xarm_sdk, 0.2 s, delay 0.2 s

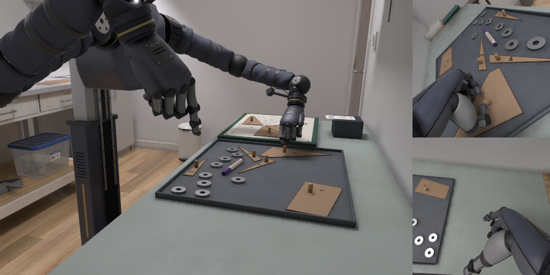R 426 -456 255, -26 48 -84, 88 -23 -41, 72, tips 15 -12 123, 15 106 124, 6 44 75, -10 40 66, -21 39 60. L 541 185 36, 0 0 -100, 8 100 0, 12, tips 18 -28 106, 18 -66 108, 7 -44 74, -10 -40 66, -21 -39 59. Base. Camera 687 -977 363, -34 90 -26, 94 35 0
right.set_servo_cartesian([425.8, -456.0, 254.6, -154.0, -21.1, 65.4])
right.set_gripper_position(637)
right.move_thumb(15.1, -12.3, 123.0)
right.move_index(15.4, 105.6, 123.8)
right.move_middle(6.0, 43.7, 74.6)
right.move_ring(-9.7, 39.8, 66.2)
right.move_little(-21.5, 39.0, 59.9)
left.set_servo_cartesian([540.9, 184.6, 35.8, 179.9, 0.2, 175.4])
left.set_gripper_position(103)
left.move_thumb(17.8, -28.1, 106.3)
left.move_index(17.9, -65.6, 108.3)
left.move_middle(6.6, -43.7, 74.1)
left.move_ring(-9.9, -40.0, 66.0)
left.move_little(-21.1, -39.2, 59.2)
base.move(0.0, 0.0, 0.0)

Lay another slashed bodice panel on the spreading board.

right.set_servo_cartesian([425.7, -455.8, 254.7, -154.0, -21.1, 65.4])
right.move_thumb(14.9, -12.0, 123.1)
right.move_index(15.4, 105.7, 124.1)
right.move_middle(5.9, 43.4, 74.6)
right.move_ring(-9.8, 39.8, 66.1)
right.move_little(-21.3, 39.0, 59.8)
left.set_servo_cartesian([541.2, 184.6, 12.4, 179.9, 0.3, 175.4])
left.set_gripper_position(101)
left.move_thumb(18.0, -28.7, 106.3)
left.move_index(17.8, -65.7, 108.3)
left.move_middle(6.6, -43.8, 73.6)
left.move_ring(-10.0, -39.9, 66.0)
left.move_little(-21.5, -39.3, 58.6)
